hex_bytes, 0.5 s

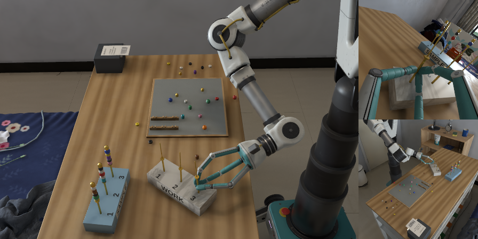R 24 854 694, -88 30 -36, -38 0 92, 2, tips 0 -9 200, 5 4 198, -6 5 198. Base. Camera 1729, -2 66 75, 100 4 0

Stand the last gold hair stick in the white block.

7B27FF81580059F80AFFF80080080080C80A804800800800800800800
